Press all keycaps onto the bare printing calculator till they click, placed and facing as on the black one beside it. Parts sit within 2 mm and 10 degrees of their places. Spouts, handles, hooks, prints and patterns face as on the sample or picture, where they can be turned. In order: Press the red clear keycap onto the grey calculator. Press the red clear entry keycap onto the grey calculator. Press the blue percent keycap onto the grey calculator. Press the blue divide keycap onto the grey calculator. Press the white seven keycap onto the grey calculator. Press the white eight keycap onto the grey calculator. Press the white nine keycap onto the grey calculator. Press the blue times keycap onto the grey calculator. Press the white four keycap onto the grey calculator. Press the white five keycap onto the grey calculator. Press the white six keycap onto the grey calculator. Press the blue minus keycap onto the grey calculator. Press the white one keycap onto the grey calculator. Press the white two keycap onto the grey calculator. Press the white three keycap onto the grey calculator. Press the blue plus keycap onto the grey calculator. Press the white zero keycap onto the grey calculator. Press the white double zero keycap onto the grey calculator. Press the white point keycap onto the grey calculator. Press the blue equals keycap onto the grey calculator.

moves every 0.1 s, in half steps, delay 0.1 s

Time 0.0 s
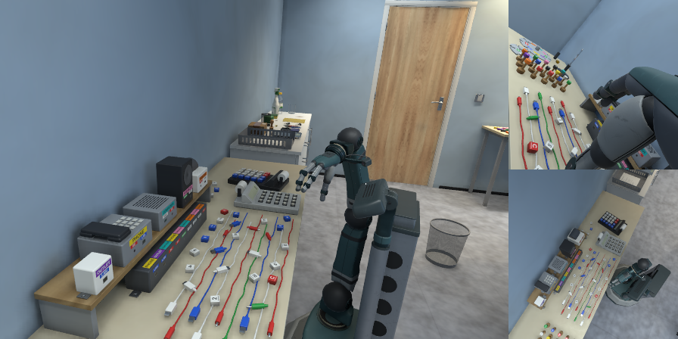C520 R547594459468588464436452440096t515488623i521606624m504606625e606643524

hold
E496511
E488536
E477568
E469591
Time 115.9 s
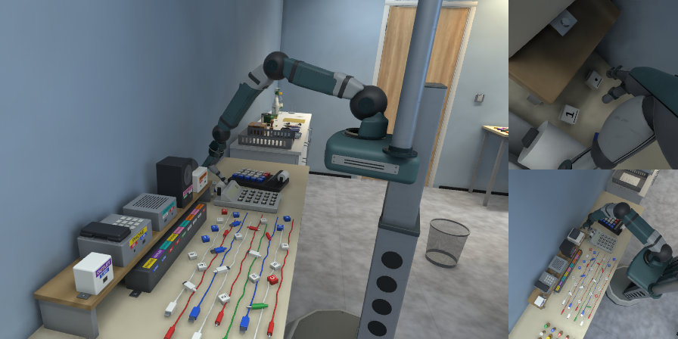C520 R463638574536593496410536526096t525481620i526639602m504613624e521511548

R507504510t503506503
Rt504506502
Rt499506502
Rt497506502
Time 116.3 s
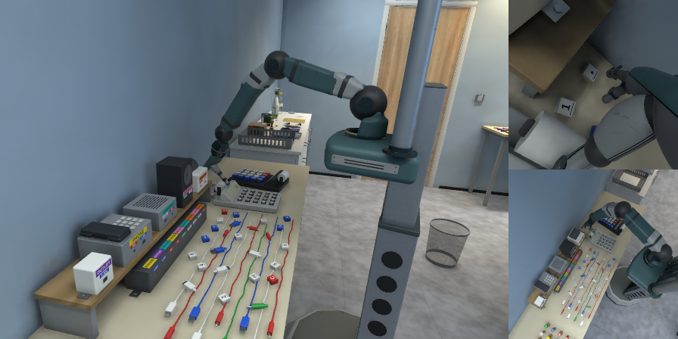C520 R463639575535593496410535527096t529482621i526639602m504613624e521510549

Rt495507502
R500498500
R501480502502496499500t498507503
R501462504503490498500
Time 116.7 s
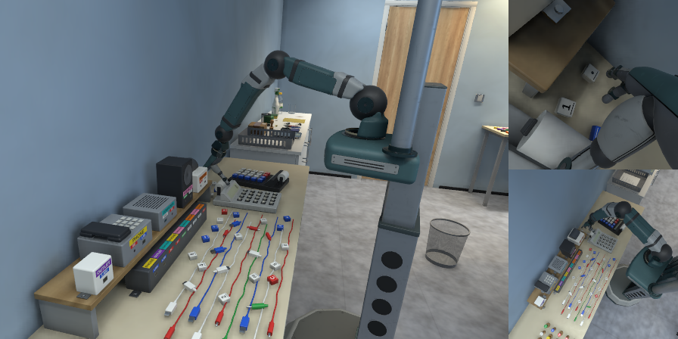C520 R463637575535593496410535527096t525486622i526639602m504613624e521509548

R503464505506470494500
R506474508511452491500
R506486513513436487500t501501500
R506492516513428484500
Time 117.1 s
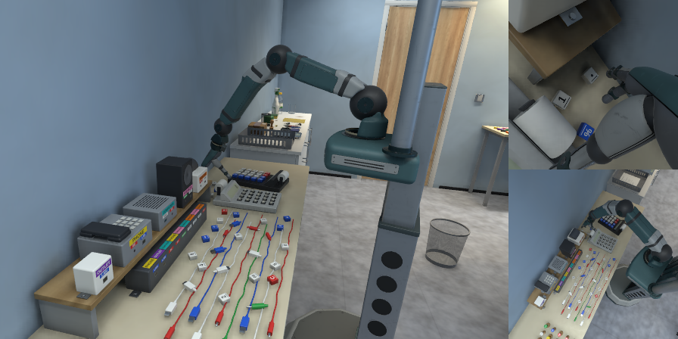C520 R465631578540591515408540500096t525489624i526639602m504613624e522505548

R503494515512424482500
R498494516512424485500
R494494516510424486500
R491494516510424486500
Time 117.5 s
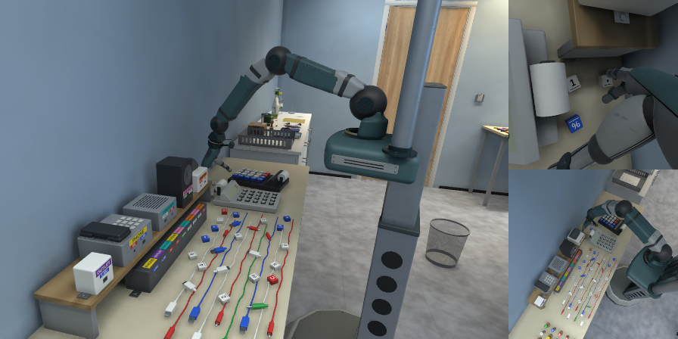C520 R464629582533584544427552456096t526490624i526639602m504613624e522507547

R487494513507422486500
R482494512507422486500
R478494507507422488500
R476496504505420489500
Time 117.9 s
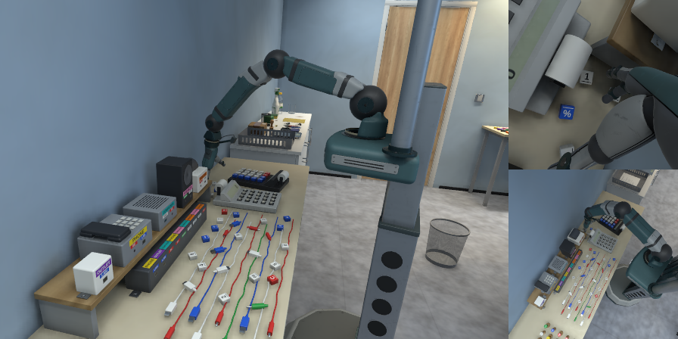C520 R459628585510578562467561428096t526490624i526639602m504613624e520510547

R474496501505420489500
R472496497503420491500
R473498492502420489500
R473500489501420490500
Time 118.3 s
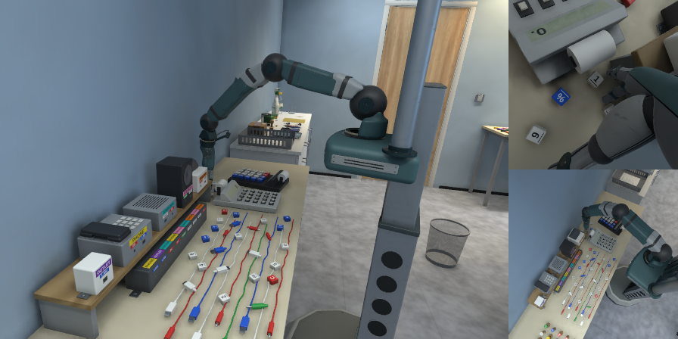C520 R452627585479577560518564425096t526490624i526639602m504613624e518513545

R473500484501420490500
R473502482500422493500
R478502481498434494500
R483502485499450496500
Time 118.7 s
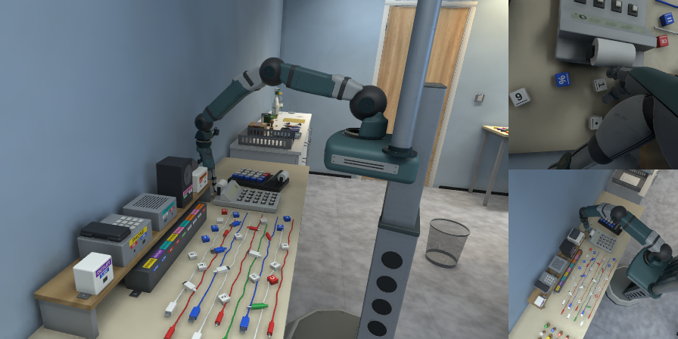C520 R446627580455579541558561446096t526490624i526639602m504613624e517517544

R492512491499472498500
R498520497500490500500
R500516500500498500500
R500506500
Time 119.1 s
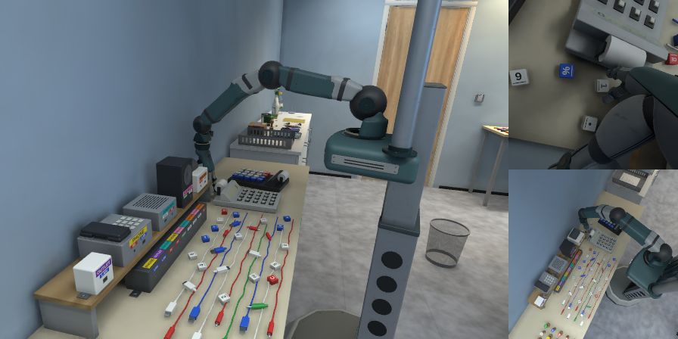C520 R445630579451580534565560454096t526490624i526639602m504613624e516519544

hold
hold
R500506500
R501514502500502500500
R501524502
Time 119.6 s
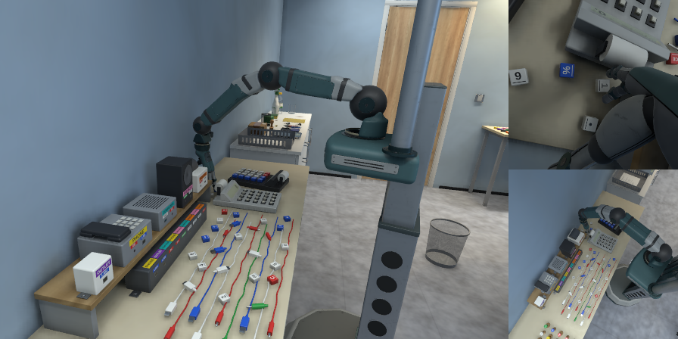C520 R445632579451580535565560454096t526490624i526639602m504613624e516521544

R500526500
R501518502500506500500
R506508506500514500500
R514500514500538500500
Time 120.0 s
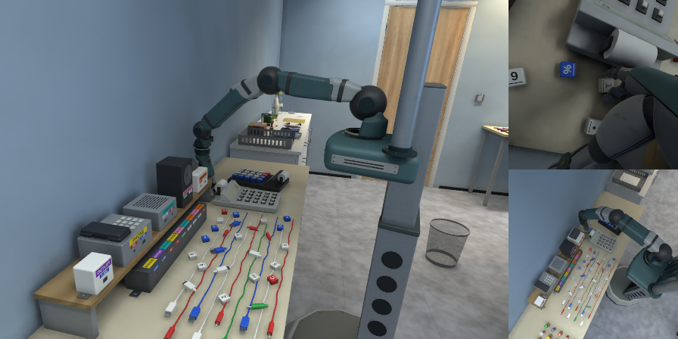C520 R445636579452580536564560452096t526490624i526639602m504613624e516524544

R523498521500562500500
R533500524500578500500
R539500522500588500500
R542500516500590500500
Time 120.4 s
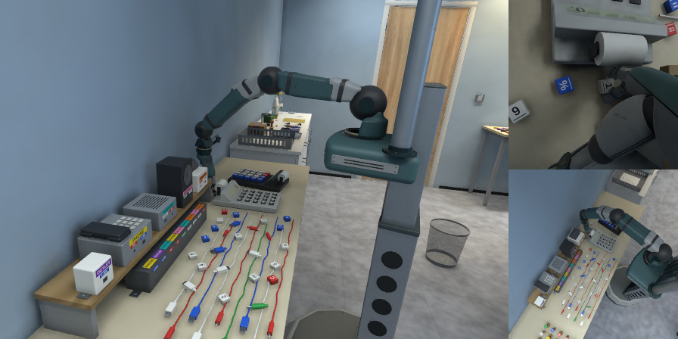C520 R452636584474580554534560428096t526490624i526639602m504613624e517523547

R544500509500590500500
R546500501500590500500
R543500493500590500500
R541500485500590500500
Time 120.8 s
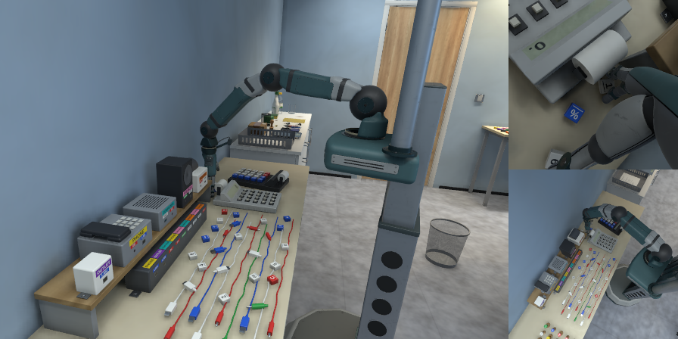C520 R462636586513580559482560422096t526490624i526639602m504613624e518519549

R540500481499588498500
R535498477499582498500m499500500
R527500475500574500500
R516500480500552500500
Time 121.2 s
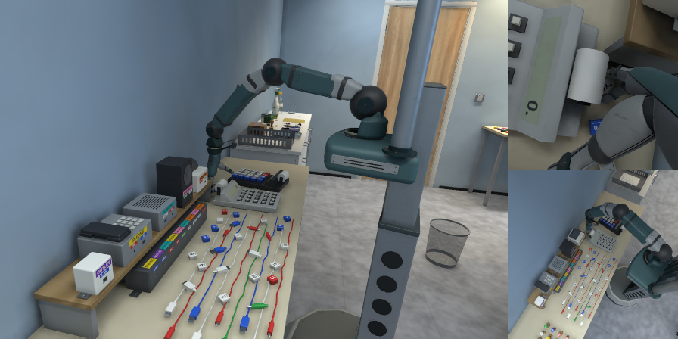C520 R472636580545580540440560447096t526490624i526639602m504613624e520515549

R508500487500530500500
R504500495m501500500
hold
hold
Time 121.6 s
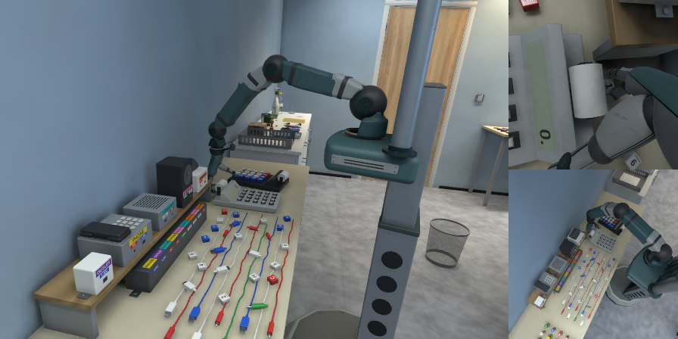C520 R474636578552580530431560460096t526490624i526639602m504613624e520514549

hold
hold
R503500493500514500500
R507500488500526500500
